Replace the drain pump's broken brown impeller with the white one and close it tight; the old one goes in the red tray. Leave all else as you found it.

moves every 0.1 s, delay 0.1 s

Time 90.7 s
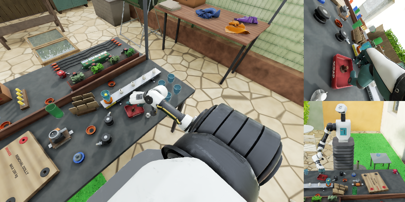C554 R471667362478595523402479493013t518527606i518566607m506543574r490540566l479539560e557622295 E457554

R515497493495481495500
R515498493495481495500
R515498492495481494500
R515499493496481494500
R514500493496481494500
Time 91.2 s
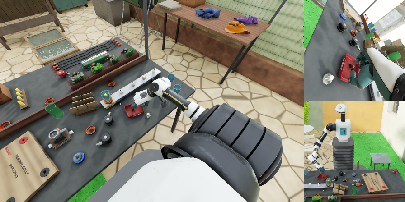C554 R479667358481598509408486463013t518527606i518566607m506543574r490540566l479539560e559616304 E457554

R514501493497482493500
R513502493497482493500
R513504492497482493500
R512506493498482493500
R510507494499484493500
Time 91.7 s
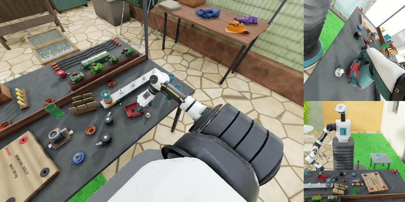C554 R487668354491600499423492437013t518527606i518566607m506543574r490540566l479539560e552617308 E457554

R508506495499486494500
R505504496499491496500
hold
hold
hold
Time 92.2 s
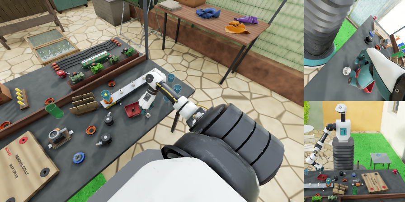C554 R490671353498600497434496425013t518527606i518566607m506543574r490540566l479539560e547618309 E457554

R499505499501498500500t500501500
R499512500501497500500t500503499i500498499m500500499r500500499l500500499
R499515499500497500500t500502500i500498500m499500500r500501500l500500499
R500513500i500498500
R500512499t500503499i500497499m500500497r500500497l501501498
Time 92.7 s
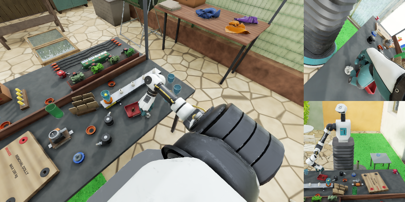C554 R490677353498600497436496423010t518529606i518565607m506543574r490541566l478539559e544620308 E457554

R500510499t499500500i500499500m501500500r500499500l501500500
R499506499t500502499i501497499m500500499r500500499l500500499
Rt500499501i500501501m500500502r500500502l500500502
hold
Rt500503501i500496501
Rt500504501
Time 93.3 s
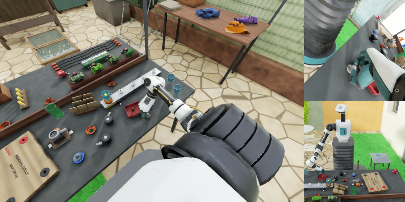C554 R490680353498600497436496423008t518530606i518564608m506543574r490540566l479539560e542621307 E457554

R500499499
Rt500503500i501495500
Ri501495500
Rt500499499i500498499l500500499
Rt500501498i500498498m500500497r500500497l500500497
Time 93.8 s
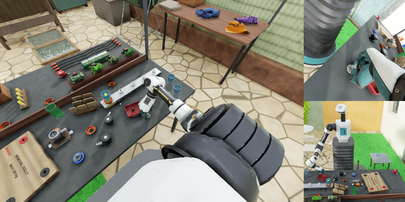C554 R490680353498600497436496423002t518534607i519558609m506543574r490540566l479539560e542621307 E457554

Rl501500497
Rt500505498i500496498m500500497r500500497
Rm500500497r500500497l501501498
Rm500500497l500500498
Rm500500497r500500497l500500498
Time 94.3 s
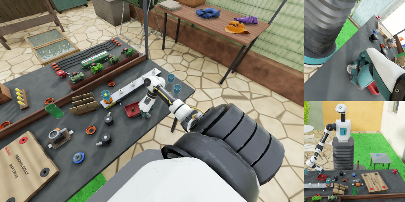C554 R490680353498600497436496423001t517534606i518557607m506543570r490540562l479540556e542621307 E457554

Rm500500497r500500497l500500498
hold
R500496499
R500491499t501503499m500501498r500501499l500501498
R500485499
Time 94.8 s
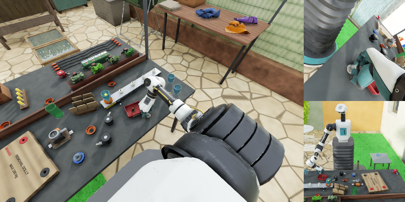C554 R490679353498600497436496423001t517534606i518557607m506543566r490540559l479540554e543620307 E457554

R500478499
R500471500502501500500r499501499
R499464501504503502500
R498458501506507505500
R498454502509510507500
